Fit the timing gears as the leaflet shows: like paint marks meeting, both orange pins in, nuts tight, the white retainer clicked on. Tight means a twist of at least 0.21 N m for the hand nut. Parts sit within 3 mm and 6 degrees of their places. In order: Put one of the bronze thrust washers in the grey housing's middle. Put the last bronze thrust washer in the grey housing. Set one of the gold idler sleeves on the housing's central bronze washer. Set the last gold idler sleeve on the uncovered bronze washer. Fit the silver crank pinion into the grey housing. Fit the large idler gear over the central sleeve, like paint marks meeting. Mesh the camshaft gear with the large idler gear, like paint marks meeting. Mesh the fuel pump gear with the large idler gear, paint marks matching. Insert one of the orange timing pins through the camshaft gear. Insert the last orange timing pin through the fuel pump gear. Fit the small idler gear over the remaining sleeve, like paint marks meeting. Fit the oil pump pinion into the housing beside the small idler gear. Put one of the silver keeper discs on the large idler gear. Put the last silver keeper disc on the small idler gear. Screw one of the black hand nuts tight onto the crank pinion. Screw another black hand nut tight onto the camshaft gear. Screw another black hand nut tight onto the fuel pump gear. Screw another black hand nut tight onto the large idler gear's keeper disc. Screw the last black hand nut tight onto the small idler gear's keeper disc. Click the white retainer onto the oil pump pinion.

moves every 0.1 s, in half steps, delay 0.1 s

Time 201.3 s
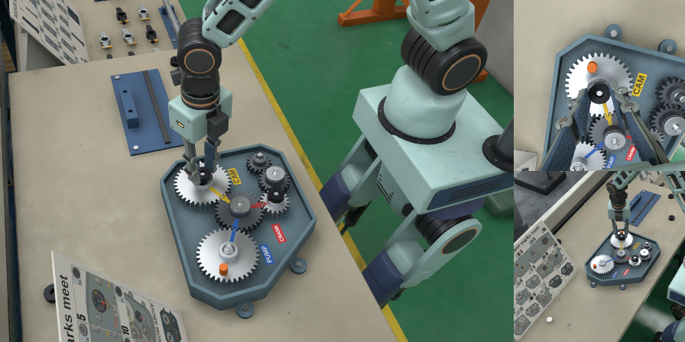C549 R488680406500600501574499567031e546545410

R500500500500608503500
R500500500500606503500
R500500500500606503500e510506466
R500500500501608504500
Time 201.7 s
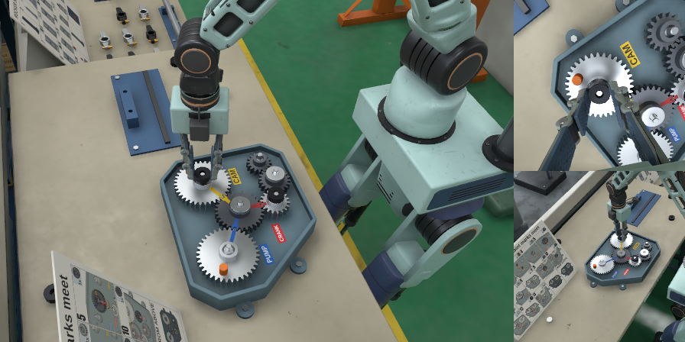C549 R488680406500600501600500492031e547546404

R500500500501606504500
R500500500501606504500
R500500500502606503500
R500500500502608503500e508514457
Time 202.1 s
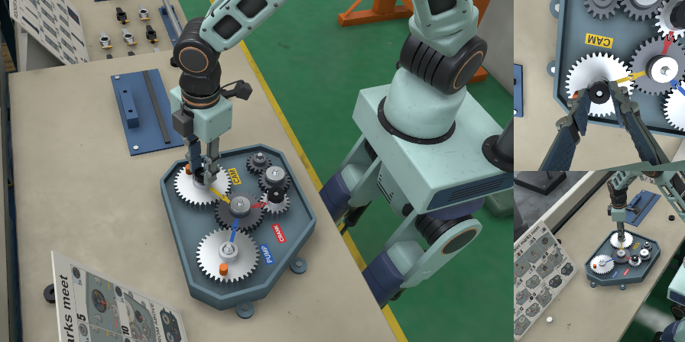C549 R488680406500600500563500422031e548547397

R500500500502606503500
R498500501502606503500
R498500501501606502500
R498500501501608502500e509522451
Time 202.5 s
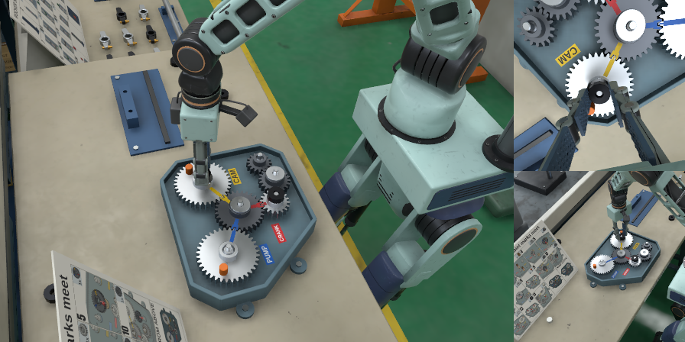C549 R488681406500600500486500401031e549550389

R498500501502606503500
R498500501502606503500
R498500501501608502500
R500500503501608502500e508532454
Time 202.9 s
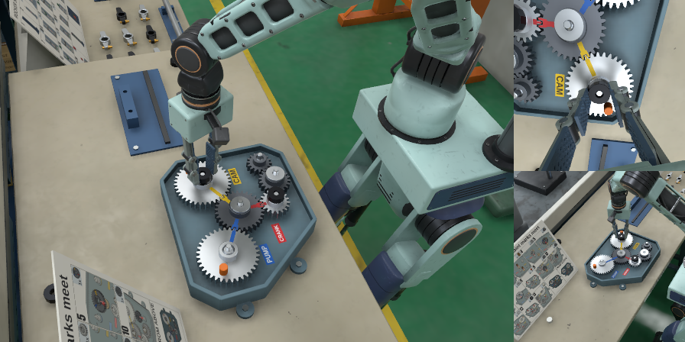C549 R488681406500600501419500442031e551555379

R500500503502606503500
R500498503502606503500
R500498503501608504500
R500498503501608504500e506536458
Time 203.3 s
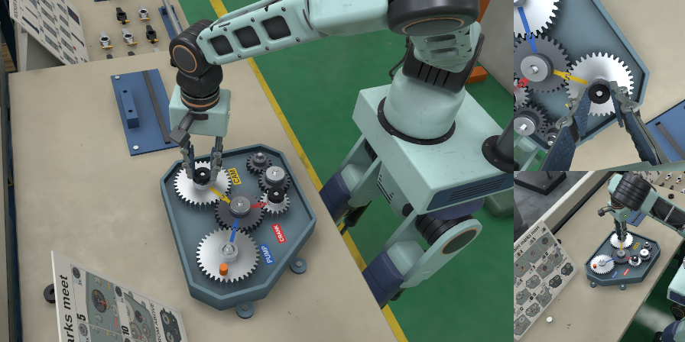C549 R488681406500600501402500519031e552562370

R500498503501608504500
R500498503502606503500
R500498503502606503500e508540464
R500498503502600503500
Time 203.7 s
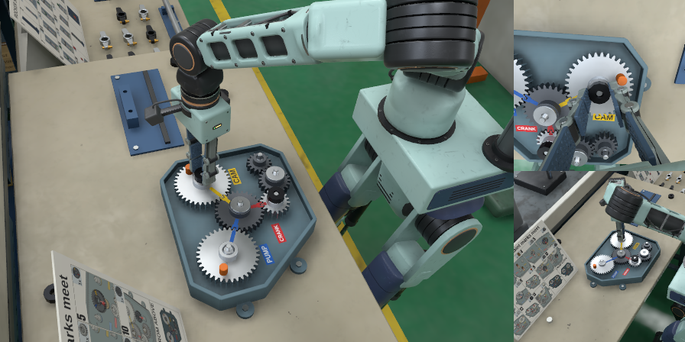C549 R488681406500600500447500585031e552570362

R500498503502562503500
R500498503503522500515
R500498503503504500510
hold
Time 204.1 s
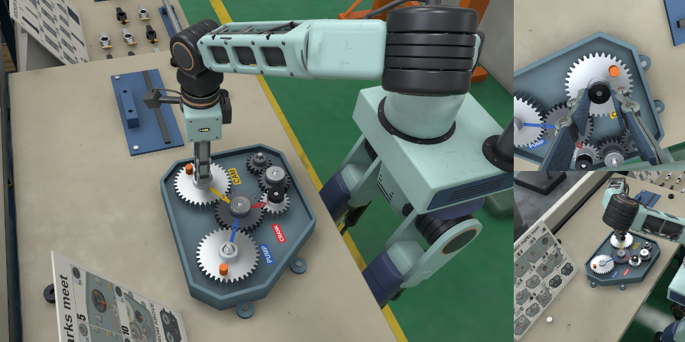C549 R487680406500600500482499598036e553575359

hold
R502502499500496500500
R502500499500482500500
R500498500500464500500
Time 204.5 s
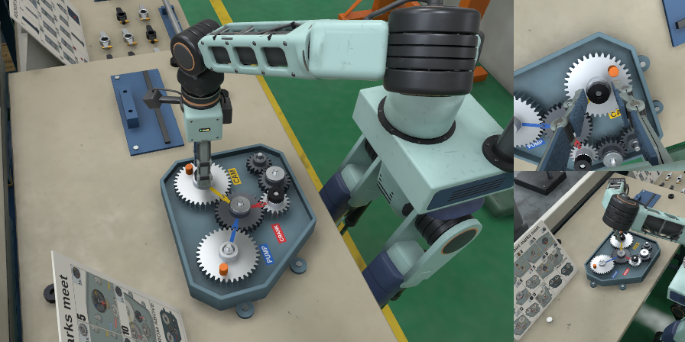C549 R488681406499600501480499598041e553575358

R500498500502434499500e501480514
R500498500500408497500
R500498500500398497500
R500500500499394498500e498466531
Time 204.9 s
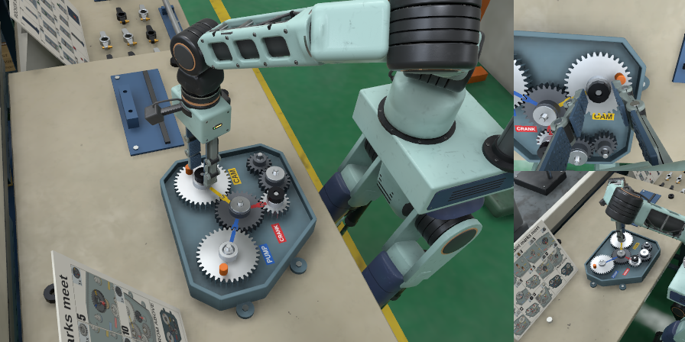C549 R488680406500600501431499573041e553570362

R500500500499394498500
R500500500502396499500
R500498500502396499500
R502500499500396497500
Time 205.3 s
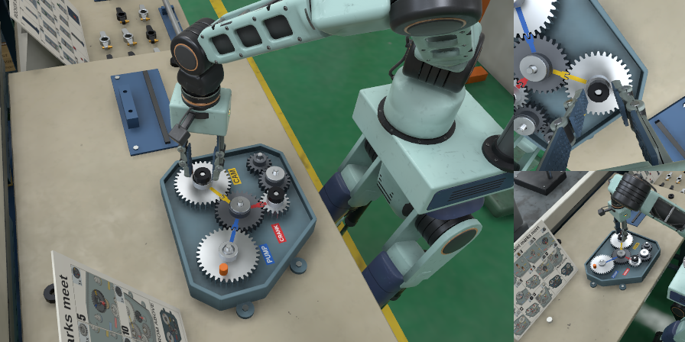C549 R488680406499600501400499501041e552562370

R500500500500396497500e493472538
R498500501499396498500
R500500500499396498500
R500500500500394497500e496478538
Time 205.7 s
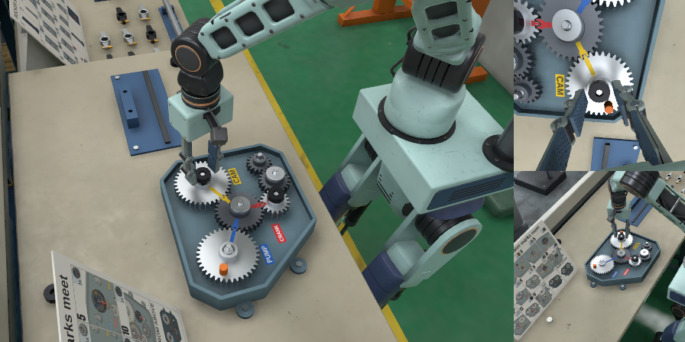C549 R488680406499600501430500429041e551555379

R500498497502394499500
R499500498502394499500
R501500502500394497500e493484538
R500500500499396498500
